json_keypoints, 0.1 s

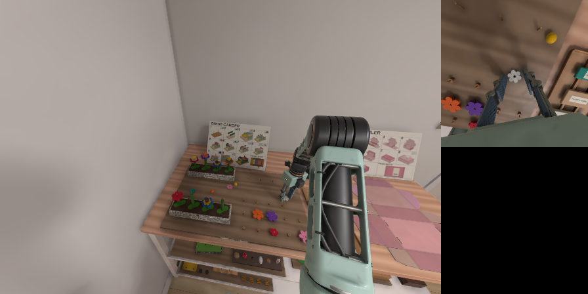R 574 -74 37, 0 0 -100, 55 -83 0, 44. Base. Camera 5 156 720, 79 19 -58, 24 -97 0
{"arm": {"points": [574.2, -74.7, 156.9, 556.2, -47.6, 37.0, 591.7, -101.1, 36.8]}, "base": [0.0, 0.0, 0.000]}

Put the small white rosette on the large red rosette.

{"arm": {"points": [574.3, -74.8, 156.9, 562.9, -57.7, 37.0, 585.0, -91.0, 36.8]}}
